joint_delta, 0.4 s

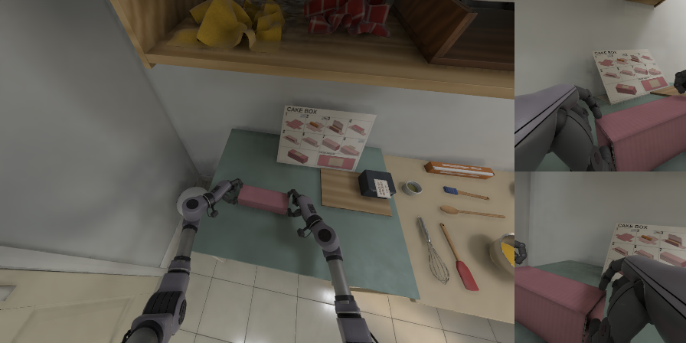R joints -4 8 85 -111 25 145, 531 -141 56, 42 52 -74, 89 -9 44, 27, tips 15 17 108, 23 75 110, 5 44 74, -11 40 66, -27 38 59. L joints 15 5 62 -99 48 122, 581 82 57, 16 -65 -74, -85 29 -44, 26, tips 15 -18 108, 23 -75 110, 5 -44 74, -11 -40 66, -27 -37 60. Torso joints 566. Base. Head 0 57. Camera 230 0 786, 54 0 -84, 0 -100 0

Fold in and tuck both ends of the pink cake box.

R501498505476502516498t502502501i500500500m500500500r500500500l500500500 L500497508482499508499t502499500i500500500m500500500r500500500l500500500 E500500
